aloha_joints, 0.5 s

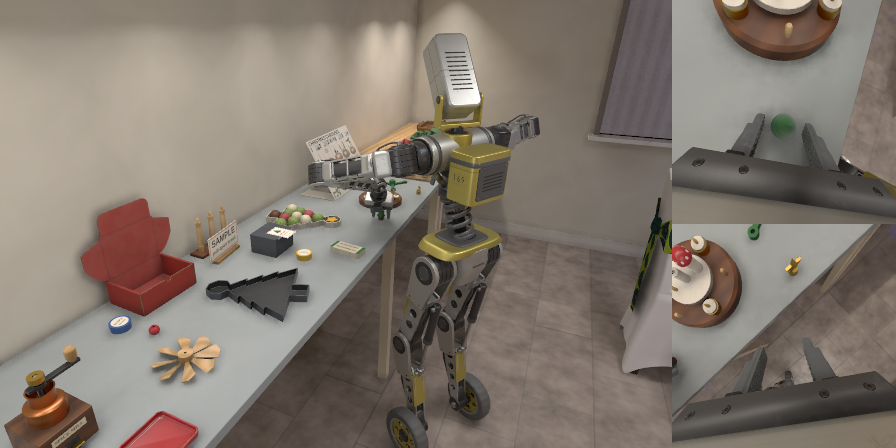R joints 95 79 -110 134 -120 67 62, 378 -292 121, 37 0 -93, -1 -100 0, 50. L joints 72 33 -107 114 -140 50 50, 396 10 24, 34 -41 -85, -77 -64 0, 53. Torso joints 474. Base. Camera -970 1142 774, 76 -50 -41, -55 -83 -1
[1.262, 0.569, -1.864, 1.995, -2.452, 0.867, 0.867, 0.48, 1.655, 1.383, -1.924, 2.334, -2.093, 1.166, 1.081, 0.45, 0.474, 0.000, 0.000, 0.000]

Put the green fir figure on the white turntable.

[1.248, 0.556, -1.866, 1.970, -2.459, 0.857, 0.866, 0.26, 1.655, 1.383, -1.925, 2.333, -2.094, 1.165, 1.081, 0.45, 0.474, 0.000, 0.000, 0.000]
